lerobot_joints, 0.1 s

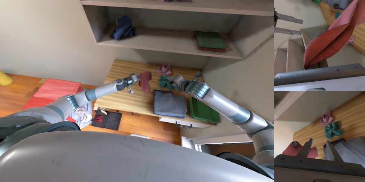R joints 35 47 -55 133 21 -73 101, 587 -170 1098, 70 26 -67, -26 -78 -57, 60. L joints 30 35 -60 100 -40 -1 -36, 646 -1 1081, 61 -79 -5, 36 33 -88, 4. Torso joints 932. Base. Head 10 58. Camera 123 11 1642, 52 9 -85, 17 -98 0
{"right_j1.pos": 35.2, "right_j2.pos": 47.5, "right_j3.pos": -55.5, "right_j4.pos": 132.8, "right_j5.pos": 20.9, "right_j6.pos": -72.6, "right_j7.pos": 100.8, "right_grip.pos": 47, "left_j1.pos": 29.8, "left_j2.pos": 34.6, "left_j3.pos": -59.7, "left_j4.pos": 100.2, "left_j5.pos": -40.3, "left_j6.pos": -0.6, "left_j7.pos": -35.9, "left_grip.pos": 3, "t1.pos": 931.9, "forward.pos": 0.0, "left.pos": 0.0, "turn_left.pos": 0.0, "pan.pos": 10.0, "tilt.pos": 58.0}

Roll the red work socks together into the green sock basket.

{"right_j1.pos": 35.2, "right_j2.pos": 47.5, "right_j3.pos": -55.5, "right_j4.pos": 132.8, "right_j5.pos": 20.9, "right_j6.pos": -72.6, "right_j7.pos": 100.8, "right_grip.pos": 47, "left_j1.pos": 29.5, "left_j2.pos": 34.7, "left_j3.pos": -59.4, "left_j4.pos": 99.8, "left_j5.pos": -33.6, "left_j6.pos": 0.2, "left_j7.pos": -29.2, "left_grip.pos": 0, "t1.pos": 931.9, "forward.pos": 0.1, "left.pos": 0.0, "turn_left.pos": 0.0, "pan.pos": 10.0, "tilt.pos": 58.0}
